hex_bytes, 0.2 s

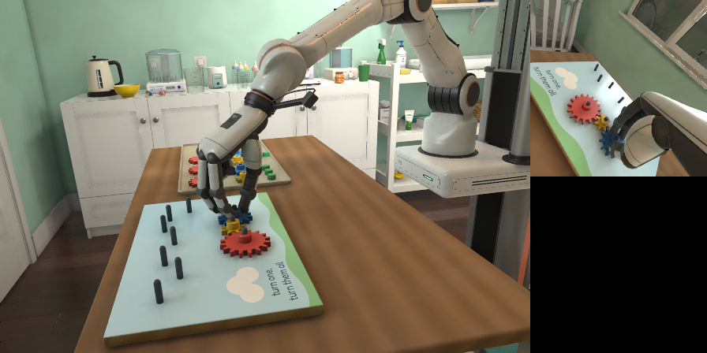R -73 300 728, 1 100 0, -86 1 -51, 13, tips 21 49 176, 34 83 178, 9 83 178, -14 61 79, -31 59 72. Base. Camera 348, -2 31 95, 100 5 0

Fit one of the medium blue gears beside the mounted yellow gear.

803801803800800800EAE80274883580F85481B7FC860828800800800800800800800800800
